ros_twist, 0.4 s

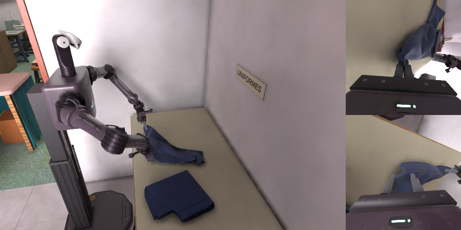R 424 -81 79, 16 52 -84, -37 82 44, 40. L 434 283 40, 20 -79 -59, 3 -59 80, 3. Base. Camera 385 -1174 1033, 15 84 -52, 98 -19 -1

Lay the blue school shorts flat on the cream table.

right_twist: {linear: {x: 0.005, y: -0.007, z: -0.023}, angular: {x: 0.16, y: -0.41, z: 0.55}}
right_gripper: {position: 0.040}
left_twist: {linear: {x: 0.000, y: 0.000, z: 0.000}, angular: {x: 0.00, y: 0.00, z: 0.00}}
left_gripper: {position: 0.000}
cmd_vel: {linear: {x: 0.000, y: 0.000}, angular: {z: 0.000}}
